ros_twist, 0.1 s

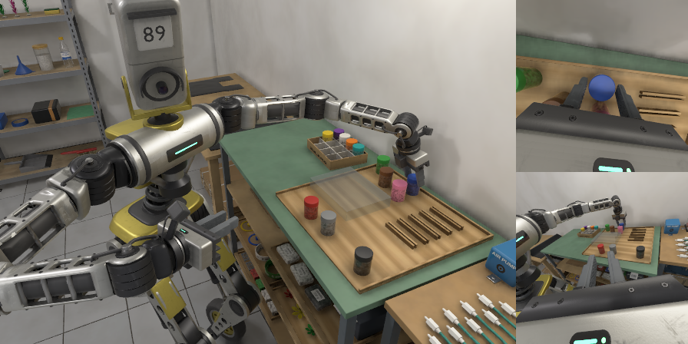R 370 -134 268, 0 98 -17, 100 0 0, 21. L 536 557 64, 19 28 -94, 83 -56 0, 52. Base. Camera 777 -518 705, -55 66 -51, 79 62 -5

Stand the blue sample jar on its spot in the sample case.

right_twist: {linear: {x: 0.000, y: 0.000, z: 0.000}, angular: {x: 0.00, y: 0.00, z: 0.00}}
right_gripper: {position: 0.021}
left_twist: {linear: {x: 0.001, y: 0.000, z: -0.004}, angular: {x: 0.00, y: 0.00, z: 0.00}}
left_gripper: {position: 0.038}
cmd_vel: {linear: {x: 0.000, y: 0.000}, angular: {z: 0.00}}
